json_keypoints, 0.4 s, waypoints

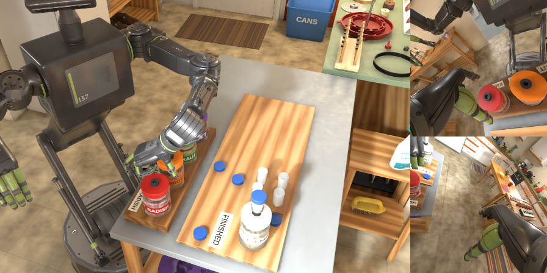R 359 -352 281, 0 0 -100, 100 0 0, 96, tips 15 -12 123, 21 106 124, 4 106 125, -13 107 122, -28 104 102. L 461 -44 183, 0 0 -100, 75 66 0, 96, tips 15 12 123, 24 -101 126, 6 -106 125, -10 -39 70, -21 -39 62. Base. Camera 1112 -414 991, -56 48 -68, 65 76 0
{"right": {"points": [359.3, -352.3, 400.7, 301.1, -352.1, 280.8, 417.1, -352.0, 280.5], "thumb": [14.9, -12.0, 123.1], "index": [21.1, 105.6, 124.2], "middle": [3.9, 106.3, 125.3], "ring": [-12.5, 106.7, 121.6], "little": [-28.2, 104.4, 102.2]}, "left": {"points": [460.6, -43.4, 303.0, 504.1, -5.3, 182.9, 417.2, -82.2, 183.0], "thumb": [14.7, 11.9, 123.1], "index": [23.5, -101.5, 125.7], "middle": [6.0, -106.4, 125.1], "ring": [-10.0, -39.5, 70.0], "little": [-20.9, -38.8, 62.4]}, "base": [0.0, 0.0, 0.000]}

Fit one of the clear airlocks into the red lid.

{"right": {"points": [360.0, -352.2, 400.3, 301.9, -352.1, 280.4, 417.9, -352.1, 280.2]}, "left": {"points": [468.3, -33.2, 327.4, 500.9, -5.0, 207.3, 436.1, -62.2, 207.5], "thumb": [14.8, -9.6, 124.4], "index": [23.4, -87.2, 125.2], "middle": [5.9, -87.1, 125.2], "ring": [-9.9, -40.5, 65.9], "little": [-21.2, -38.8, 59.9]}, "base": [-0.1, -0.1, 0.000]}
